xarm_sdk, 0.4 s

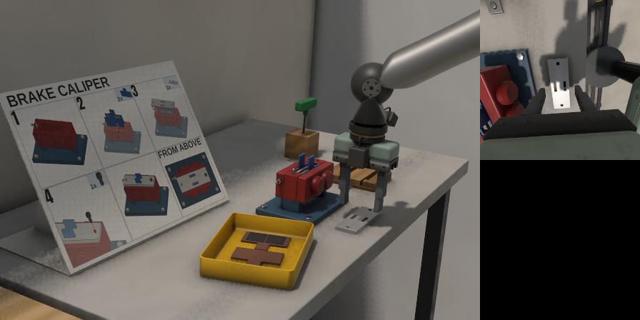R 423 -130 42, 0 0 -100, -100 -1 0, 58. Camera -61 1075 524, 51 -81 -31, -84 -54 4
arm.set_servo_cartesian([423.4, -129.8, 42.3, -179.8, 0.1, -89.2])
arm.set_gripper_position(449)

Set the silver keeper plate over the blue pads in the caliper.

arm.set_servo_cartesian([423.3, -129.7, 15.8, -179.8, 0.1, -89.2])
